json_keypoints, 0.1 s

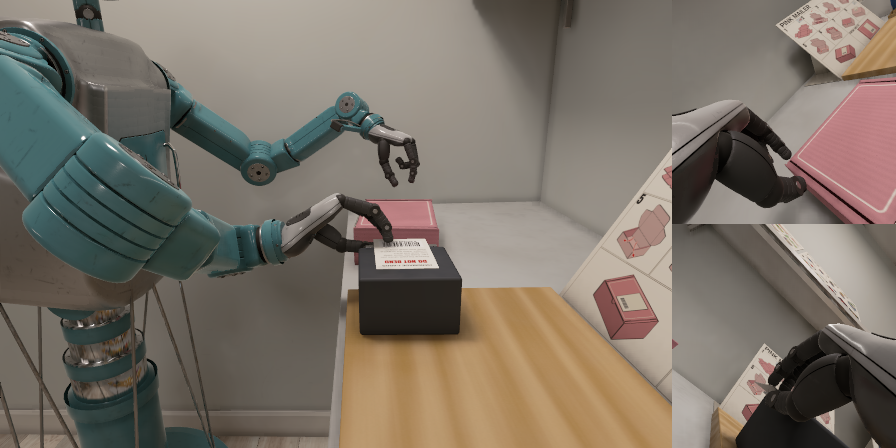R 533 -188 919, 89 -8 -44, 44 -4 90, 5, tips 16 38 124, 24 57 125, 6 58 125. L 633 170 939, 13 -29 -95, -80 53 -27, 13, tips 15 -27 124, 15 -67 125, 7 -43 74. Base. Camera 455 -767 1118, 3 96 -28, 100 -4 -4
{"right": {"points": [425.8, -179.0, 972.0, 527.8, -187.8, 908.2, 538.5, -188.9, 930.2], "thumb": [15.6, 37.7, 123.8], "index": [23.6, 56.8, 125.4], "middle": [6.1, 57.7, 125.0]}, "left": {"points": [617.8, 205.2, 1053.1, 619.7, 178.7, 934.9, 646.5, 161.1, 944.0], "thumb": [14.8, -26.8, 124.0], "index": [15.2, -67.3, 125.4], "middle": [6.6, -42.9, 73.8]}, "base": [0.0, 0.0, 0.000]}

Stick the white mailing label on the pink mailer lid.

{"right": {"points": [425.8, -179.0, 972.1, 528.1, -187.8, 908.8, 538.2, -188.8, 929.5], "thumb": [15.6, 37.7, 124.8], "index": [23.6, 54.8, 125.4], "middle": [6.1, 57.5, 125.6]}, "left": {"points": [617.9, 205.5, 1053.1, 619.8, 179.0, 934.9, 646.6, 161.3, 944.0], "thumb": [15.5, -27.1, 123.8], "index": [15.1, -67.3, 125.4], "middle": [6.5, -43.3, 73.5]}, "base": [0.0, -0.2, 0.000]}
